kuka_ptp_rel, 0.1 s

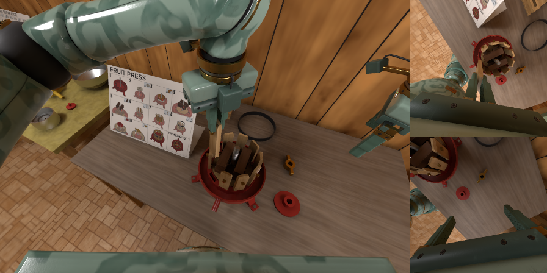R joints 103 80 -88 122 -124 119 137, 365 -372 323, 1 1 -100, 70 -71 0, 110. L joints 98 9 -75 105 145 -132 -10, 356 -20 369, 1 0 -100, 41 -91 0, 9. Torso joints 380. Base. Camera 126 0 629, 60 1 -80, 1 -100 0

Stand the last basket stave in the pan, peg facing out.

R: PTP_REL {A1 -0.01, A2 0.13, A3 0.00, A4 0.02, A5 0.02, A6 -0.04, A7 -0.08}
L: PTP_REL {A1 0.05, A2 -0.11, A3 -0.04, A4 -0.05, A5 0.01, A6 0.01, A7 0.06}
L: GRIP(0.0)
SET_base({forward 1.6, left -6.5, turn_left 1.25})
